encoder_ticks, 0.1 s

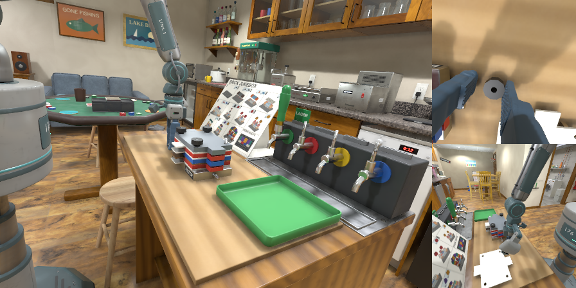R joints 10 50 109 0 21 4, 535 -88 29, 0 0 -100, 24 97 0, 41. Torso joints 258. Camera 228 -828 295, 53 79 -30, 84 -53 10
2160,2619,3285,2046,2286,2093,41,258

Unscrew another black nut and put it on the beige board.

2155,2606,3290,2045,2291,2103,41,258
